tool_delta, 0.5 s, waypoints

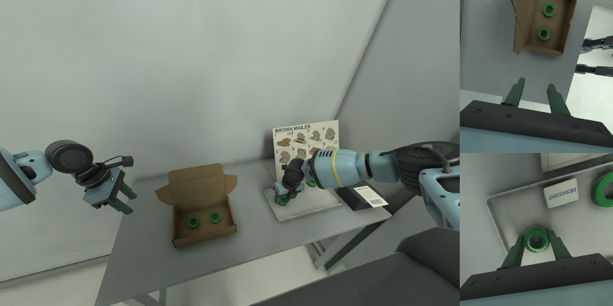R 245 608 436, -2 100 9, 97 0 24, 49. L -318 422 290, 25 97 6, 25 0 -97, 46. Base. Head -15 37. Camera 627, 0 61 79, 100 0 0

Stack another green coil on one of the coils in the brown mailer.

R504500459500500500490 L500500500 B500500500 E500500
